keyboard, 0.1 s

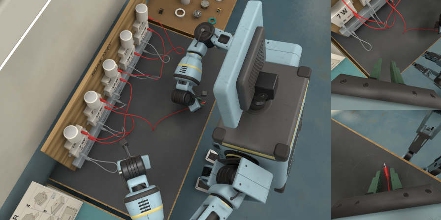R 199 1419 597, 54 82 21, 38 -1 -93, 24. L -106 1147 233, -8 95 30, 98 1 21, 24. Base. Camera 1446, 1 93 36, 100 -1 0

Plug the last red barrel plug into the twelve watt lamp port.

R> d1 f5 w1
